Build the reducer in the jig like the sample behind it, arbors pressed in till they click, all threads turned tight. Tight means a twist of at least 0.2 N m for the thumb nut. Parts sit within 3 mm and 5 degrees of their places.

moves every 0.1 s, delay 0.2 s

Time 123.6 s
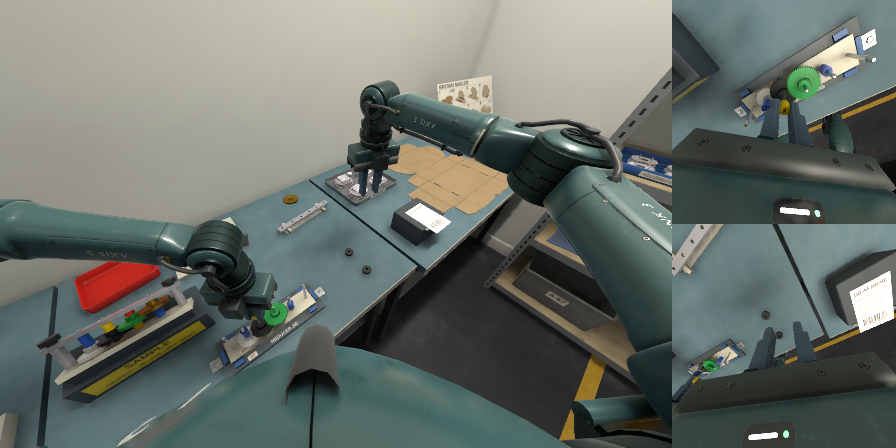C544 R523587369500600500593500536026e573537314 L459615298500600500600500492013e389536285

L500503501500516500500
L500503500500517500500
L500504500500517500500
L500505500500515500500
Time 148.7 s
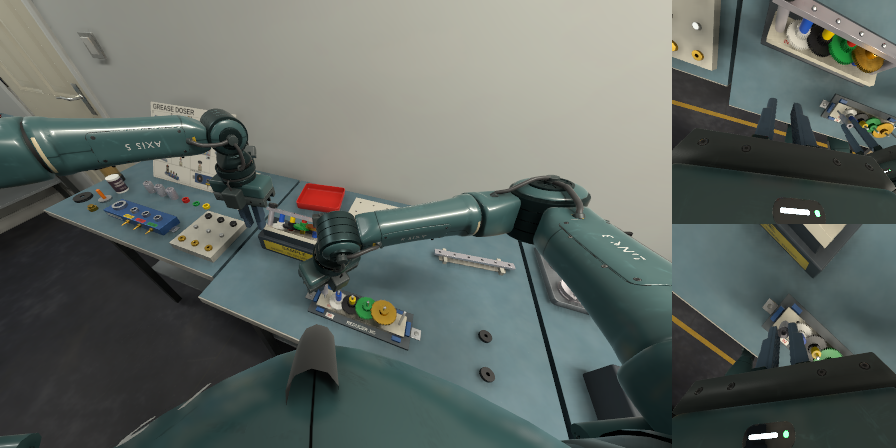C544 R495616318487597520585500553014e576554311 L454592342500600500597500477021e399526292

R500509500500500500510
R500502500500500500508
R500496500
R500485500
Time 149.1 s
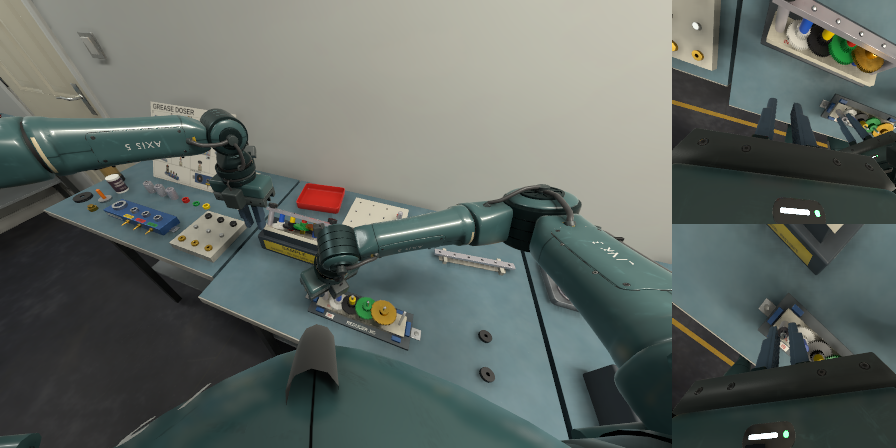C544 R495621318487597520584500554022e576557311 L454592342500600500597500477021e399526292

R501474501
R505464506499503500500
R511461513499506499506
R522470526499507499500
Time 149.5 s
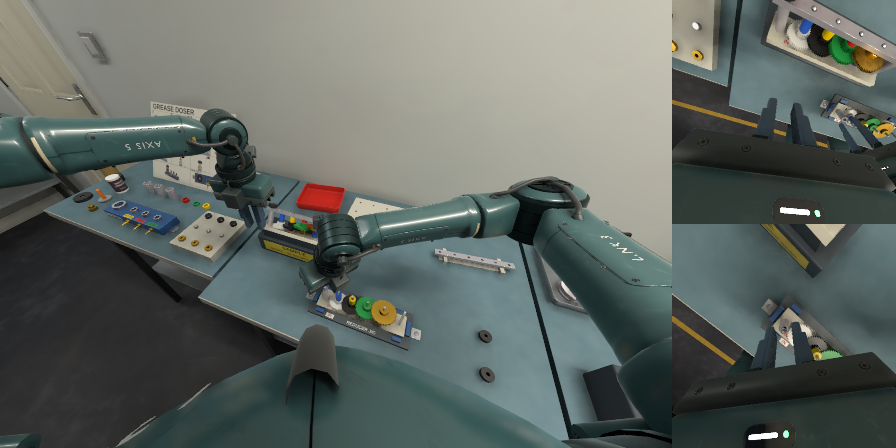C544 R496611318487597520585500552022e577552312 L454592342500600500597500477021e399526292

R530484536499507499500
R535493541499507500500
R535496542499507500500
R535496542499508499500
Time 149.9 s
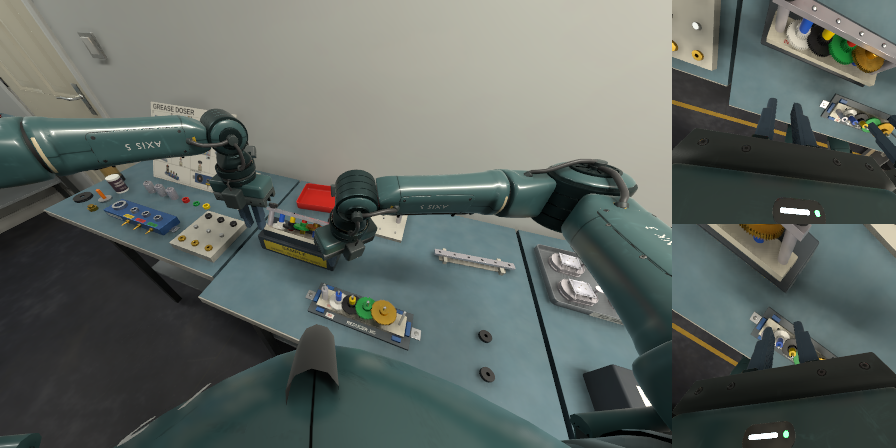C544 R507602331490598520590500544028e586546310 L454592342500600500597500477021e399526292

R535496541499508499500
R535496541499508499500
R536497542499508499500
R535497542499507500500
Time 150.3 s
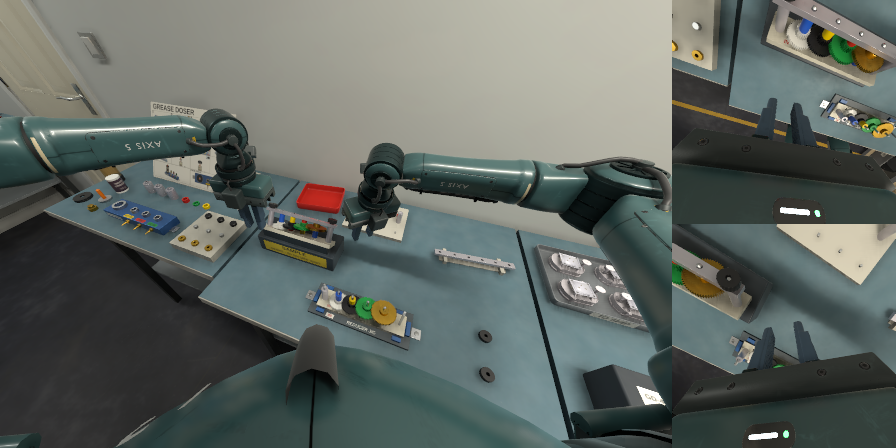C544 R521601349493598519594500533028e593544307 L454592342500600500597500477021e399526292

R535497541499507500500
R535496541500508499500
R534496541499508499500
R534497541499507499500
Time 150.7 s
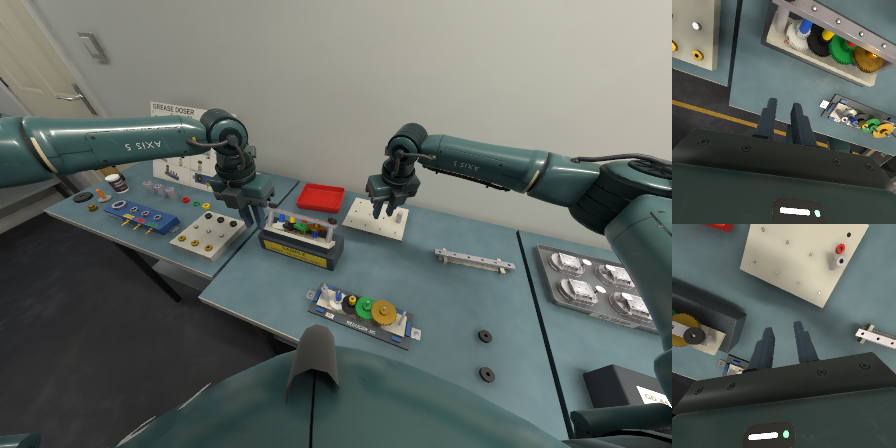C544 R536599366495598518597501523028e594543306 L454592342500600500597500477021e399526292

R534500540500507500500
R532509537500508500500
R527520531499509499500
R515533519499506499500
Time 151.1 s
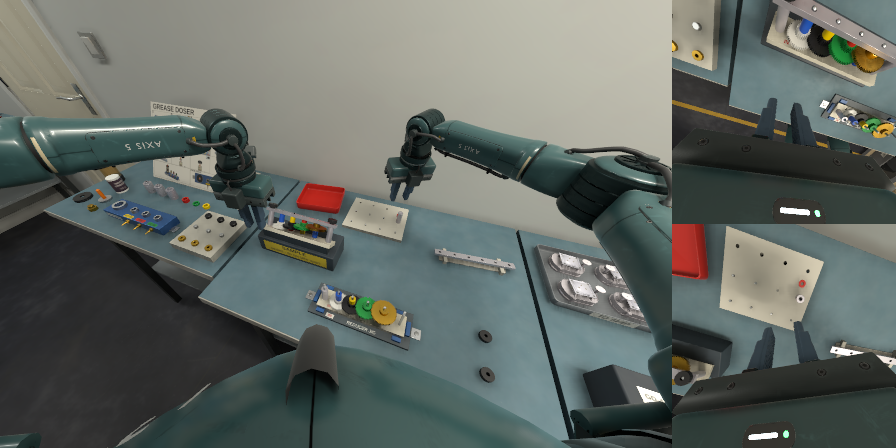C544 R550600382497599516599501512028e589543309 L454592342500600500597500477021e399526292

R505541507
R500537500
R500525499
R499512500
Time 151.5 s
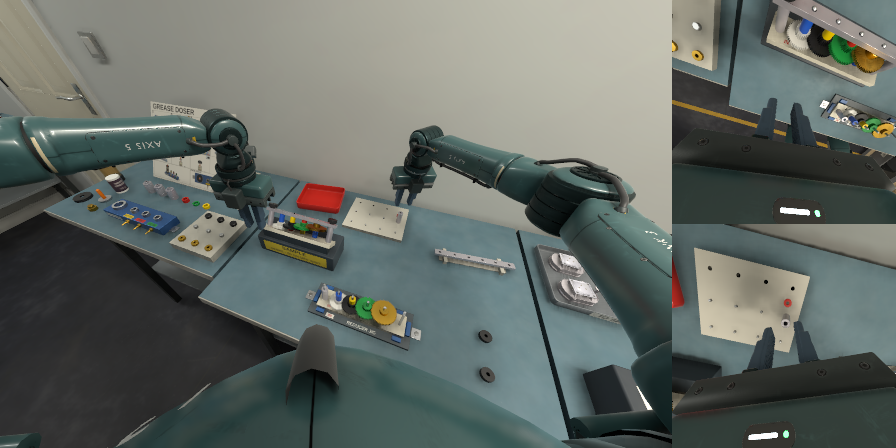C544 R554614387498599515600501507028e583550310 L454592342500600500597500477021e399526292

hold
hold
R500500500
R501501500
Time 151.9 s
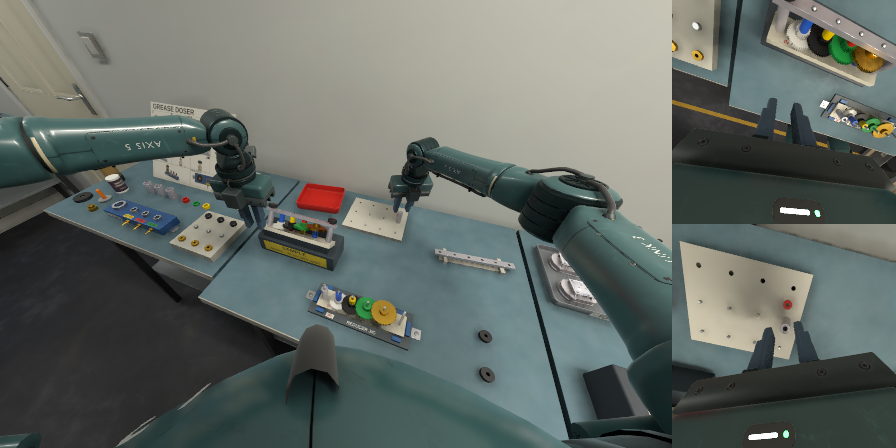C544 R554617387499599515600500507028e583551310 L454592342500600500597500477021e399526292

R501507500
R501513500501501500500
R500513499
R501508499
R500504500
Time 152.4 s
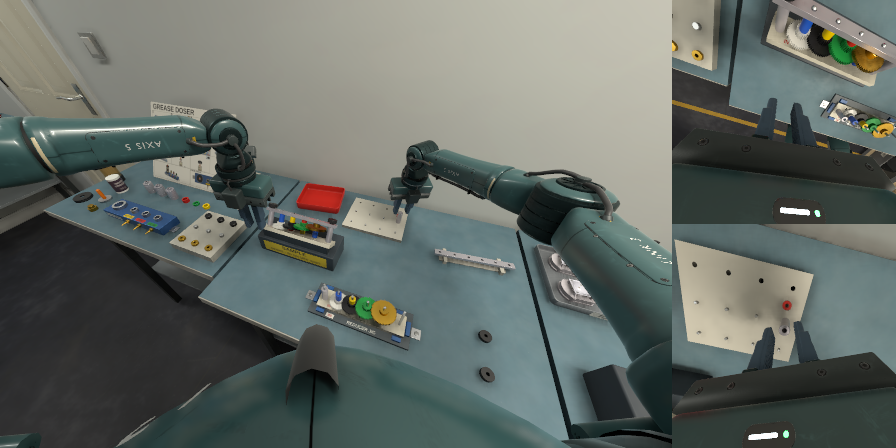C544 R554621387499599516600500506028e583553310 L454592342500600500597500477021e399526292

hold
R500500500
R501499500500500500472
hold
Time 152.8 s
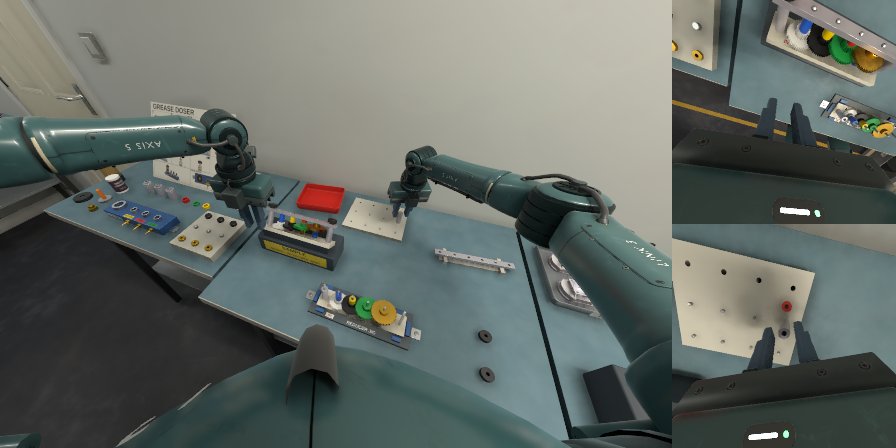C544 R554622387499599516600500506028e582554310 L454592342500600500597500477021e399526292

hold
hold
R500499500
R500490499500498500500
